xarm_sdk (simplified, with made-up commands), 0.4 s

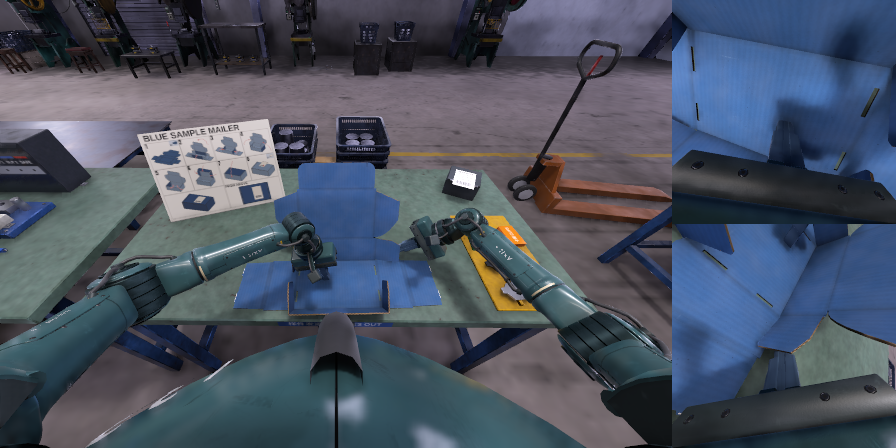R 532 -191 42, 17 69 -71, 56 52 64, 0. L 454 31 15, 1 -26 -96, 0 96 -26, 0. Base. Head 0 46. Camera 107 1 585, 70 0 -72, 0 -100 0
right.set_servo_cartesian([531.8, -190.8, 42.3, 137.8, -17.4, 147.9])
right.set_gripper_position(0)
left.set_servo_cartesian([454.1, 31.4, 15.0, -164.8, 0.7, 179.9])
left.set_gripper_position(0)
base.move(0.0, 0.0, 0.0)
head.move(0.1, 45.9)

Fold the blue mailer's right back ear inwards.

right.set_servo_cartesian([531.4, -192.0, 41.9, 137.6, -17.0, 148.0])
left.set_servo_cartesian([453.5, 30.7, 2.3, -164.8, 0.5, 180.0])
base.move(0.0, -0.1, 0.0)
